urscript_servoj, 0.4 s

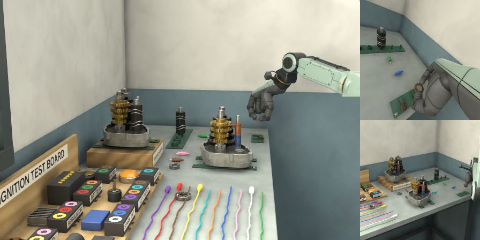R joints 46 -16 119 2 -64 12, 380 -259 65, 15 9 -98, 57 -82 1, 12, tips 23 34 129, 24 76 131, 8 53 78, -14 50 70. Torso joints 788. Base. Camera 430 1606 457, 12 -97 -21, -99 -13 0
servoj([0.8072, -0.2869, 2.0712, 0.0425, -1.1152, 0.2145])
rq_move(229)
set_thumb([0.023, 0.034, 0.129])
set_index([0.024, 0.076, 0.131])
set_middle([0.008, 0.053, 0.078])
set_ring([-0.014, 0.050, 0.070])
set_torso([0.788])
set_base([0.000, 0.000, 0.0000])

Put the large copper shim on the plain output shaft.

servoj([0.6409, -0.2536, 2.1857, 0.0922, -1.2672, 0.1507])
rq_move(255)
set_thumb([0.023, 0.037, 0.127])
set_index([0.025, 0.071, 0.129])
set_ring([-0.014, 0.050, 0.069])
set_base([0.000, 0.000, -0.0002])
